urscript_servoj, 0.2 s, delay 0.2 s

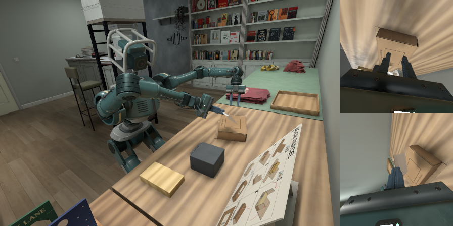R joints 122 10 -117 108 -147 38 7, 504 132 178, 68 61 -42, -24 -35 -91, 0. L joints 113 72 -107 85 -58 80 -60, 484 377 124, 16 -47 -87, 95 32 0, 31. Torso joints 262. Base. Camera 812 -616 546, -60 68 -42, 77 63 -8
servoj([2.1272, 0.1668, -2.0444, 1.8782, -2.5675, 0.6552, 0.1286]) # right
rq_move(255) # right
servoj([1.9655, 1.2649, -1.8642, 1.4893, -1.0119, 1.3963, -1.0479]) # left
rq_move(183) # left
set_torso([0.262])
set_base([0.000, 0.000, 0.0000])

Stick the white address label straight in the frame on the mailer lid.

servoj([2.0042, -0.0102, -2.0745, 1.4506, -2.5010, -0.0047, -0.2011]) # right
servoj([1.9637, 1.2661, -1.8648, 1.4895, -1.0113, 1.3943, -1.0501]) # left
set_torso([0.263])
set_base([0.000, 0.000, 0.0001])
